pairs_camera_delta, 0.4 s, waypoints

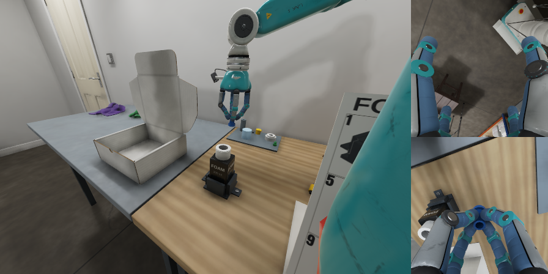R 83 -66 425, -2 90 44, 100 5 -7, 10, tips 0 -11 124, 11 0 124, 0 13 124, -13 0 123. L -430 -21 -154, 0 90 43, 70 -31 64, 126, tips 0 73 123, 73 0 123, 0 -73 123, -73 0 123. Base. Head -46 26. Camera 292, 0 -90 -43

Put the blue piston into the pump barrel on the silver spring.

R: position x=-29 y=+19 z=-90 rotation rx=+0.0 ry=-0.2 rz=+0.4 grip=-10 thumb thumb_x=+0 thumb_y=+6 thumb_z=-3 index index_x=-9 index_y=+0 index_z=-4 middle middle_x=+1 middle_y=-9 middle_z=-5 ring ring_x=+7 ring_y=+0 ring_z=-3 | L: position x=+0 y=+0 z=+0 | base forward=+0 left=+0 turn_left=+0.0
